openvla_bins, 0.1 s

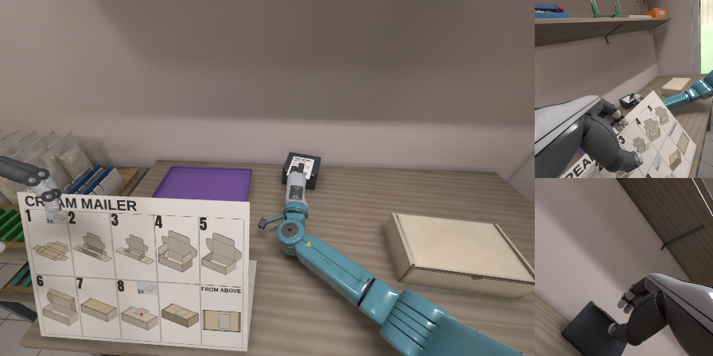R 91 3 707, 18 -19 96, 10 -97 -21, 30, tips 15 24 124, 21 69 125, 4 70 125. L -303 55 274, 44 74 51, -50 68 -54, 50, tips 15 -14 124, 21 -80 125, 4 -79 126. Base. Head -4 40. Camera 542, 0 -77 -64

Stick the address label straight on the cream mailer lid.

130 126 132 128 128 128 81 128 128 128 128 128 128 128 128 128 128 128 128 128 128 128 133 128 128 128 128 128 128 128 128 128 128 128 128 128 128
